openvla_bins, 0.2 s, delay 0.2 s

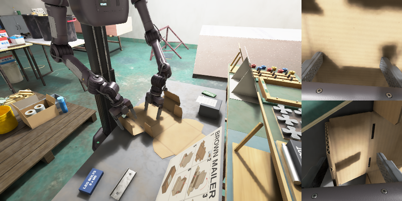R -121 117 833, 33 80 50, 69 -57 44, 84. L 6 76 936, -17 89 42, 66 42 -62, 100. Base. Camera 605, 0 -83 -56

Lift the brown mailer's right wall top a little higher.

134 126 132 128 128 128 195 128 129 128 128 128 128 231 128 128 128
